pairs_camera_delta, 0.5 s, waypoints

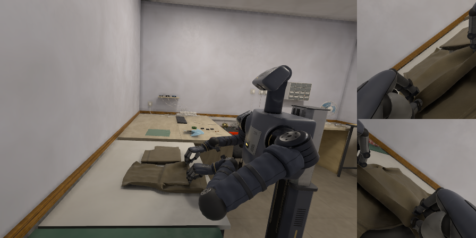R 66 284 1069, -48 88 -3, -82 -46 -35, 0, tips 17 51 120, 20 63 128, 3 53 125, -13 49 122, -27 50 110. L 71 321 889, -50 80 33, 84 54 -5, 0, tips 16 -49 120, 20 -62 126, 4 -57 125, -12 -51 122, -28 -54 109. Base. Camera 532, 6 -98 -20

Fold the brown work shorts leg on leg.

R: position x=+9 y=+11 z=+5 rotation rx=+0.2 ry=-5.8 rz=-0.1 thumb thumb_x=+0 thumb_y=+6 thumb_z=-4 index index_x=+0 index_y=-18 index_z=-7 middle middle_x=+1 middle_y=-2 middle_z=-2 ring ring_x=+0 ring_y=+5 ring_z=+0 little little_x=-1 little_y=+4 little_z=+0 | L: position x=+10 y=+12 z=+3 rotation rx=+0.2 ry=+2.3 rz=+2.5 thumb thumb_x=+1 thumb_y=-7 thumb_z=-3 index index_x=+1 index_y=+14 index_z=-5 middle middle_x=+1 middle_y=+4 middle_z=-2 ring ring_x=+0 ring_y=-5 ring_z=+0 little little_x=+0 little_y=-4 little_z=+0 | base forward=+0 left=+0 turn_left=+0.0
